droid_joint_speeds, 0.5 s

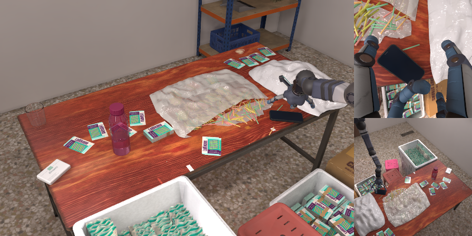R joints 1 15 65 30 -50 101, 466 -129 77, 40 -33 -85, -66 -75 -1, 150, tips 0 -97 142, 86 0 147, 0 98 140, 20 0 94. Torso joints 461. Base. Camera -372 1010 1005, 67 -42 -61, -53 -85 0

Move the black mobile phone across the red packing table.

[0.00, 0.00, 0.02, 0.01, -0.01, -0.01, 0.00, 0.000, 0.000, 0.000, 0.000, 0.000, 0.000, 0.000, 0.000, 0.000, 0.000, 0.000, 0.000, -0.088, 0.000, 0.000, 0.000]
